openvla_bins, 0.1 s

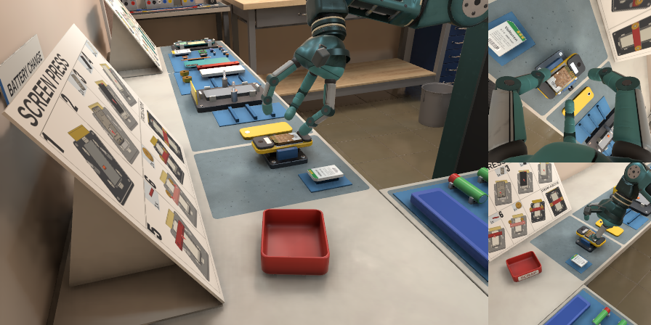R 83 -88 720, -46 83 32, -64 -56 52, 69, tips 0 -43 152, 37 21 152, -38 22 153. Camera 364, -5 -87 -49

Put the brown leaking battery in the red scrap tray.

128 128 128 128 128 128 120 128 128 128 128 128 128 128 128 128
